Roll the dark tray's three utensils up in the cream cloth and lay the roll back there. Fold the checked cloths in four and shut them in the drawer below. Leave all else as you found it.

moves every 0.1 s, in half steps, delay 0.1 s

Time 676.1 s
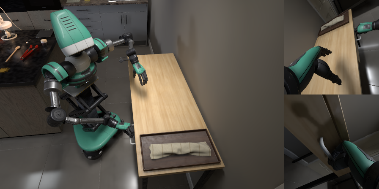C545 R479770420549575455585449509000t513535623i519544622m504547622r488551621l473550609e369701408 L491711508503600496441505581096t515512623i521396625m504394626r487393621l472395602e466677613

R501500501500500500500
Ri501492496
Rm500499499
Rt506530487i501489495
Rl500499500
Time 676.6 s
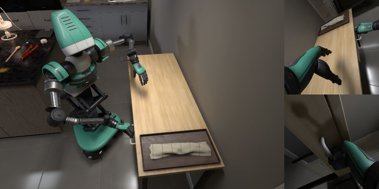C545 R479771420550574456585448509000t512538623i518545623m504547622r487552621l473550609e368702408 L492711508503600496441505581096t515512623i521396625m504394626r487393621l472395602e466677613

hold
Rt506528487m500499500r501497499
R506492503t505518493i500499499m500504502r500502500l499506501
R504490502t503500499i501511502m500508501r500509500l498513501
R503490503t503487502i501520502m500514502r499513501l499521501
R504488504t502485502i501519502m500519503r500510500l500514500
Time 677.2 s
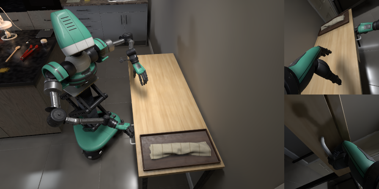C545 R478771420550575456585449509000t513538623i520548624m504550623r487555621l472554610e368702408 L491711508503600496441505581096t515512623i521396625m504394626r487393621l472395602e466677613

R504490507t501486502i501514501m500522504r500509500l501508499
R505490506t500495500i500508500m500521503l501504499
R508490506i500506500m500519502
R511490506t500501500i500505500m500518502
Rt500501500i500505501m500518502
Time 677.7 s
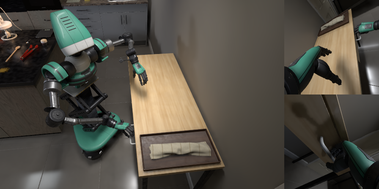C545 R477770420550574456585448508025t515524625i521566625m504562624r487569622l472570609e367701408 L491711508503600496441505581096t515512623i521396625m504394626r487393621l472395602e466677613

R514488506m500518502
R514488506m500518502
hold
Ri501503500m500517501
hold
Rm501518501
R514486509
R511480512
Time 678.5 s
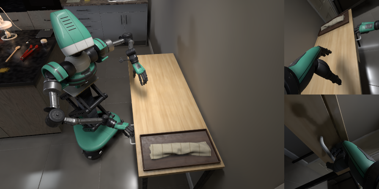C545 R476770420550574456585447508027t515525625i521569625m504567624r487569622l472571609e366702408 L491711508503600496441505581096t515512623i521396625m504394626r487393621l472395602e466677613

R506476516m501518502
R503474519
R501472518i499500500
R498466521i499498500
R498462521m500513501
